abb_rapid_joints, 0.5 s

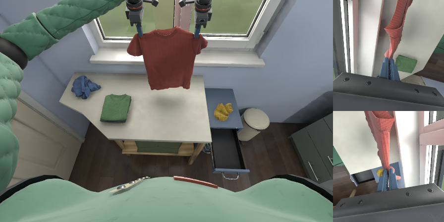R joints 107 37 -113 99 93 -72 -28, 841 -151 1231, 15 -1 -99, 99 -3 15, 5. L joints 76 35 -70 97 73 -98 -35, 852 129 1231, 14 0 -99, -99 4 -14, 3. Torso joints 889. Base. Head 0 57. Camera 138 0 1633, 53 0 -85, 0 -100 0
T_ROB_R: MoveAbsJ [107.2,37.3,-112.6,99.4,93.4,-71.8,-27.7], vmax, fine, tool0;
T_ROB_R: g_MoveTo 4.6;
T_ROB_L: MoveAbsJ [76.3,35.5,-70.2,97.1,72.7,-97.9,-34.8], vmax, fine, tool0;
T_ROB_L: g_MoveTo 2.6;
Set_torso [888.8];
Set_base [0.0,0.0,0.0];
Set_head [-0.1,57.3];

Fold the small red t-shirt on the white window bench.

T_ROB_R: MoveAbsJ [107.2,36.3,-112.7,96.5,93.1,-71.2,-28.9], vmax, fine, tool0;
T_ROB_R: g_MoveTo 6.8;
T_ROB_L: MoveAbsJ [77.0,34.3,-70.3,94.1,71.4,-96.7,-36.7], vmax, fine, tool0;
T_ROB_L: g_MoveTo 0.0;
Set_torso [887.9];
Set_head [0.0,57.3];
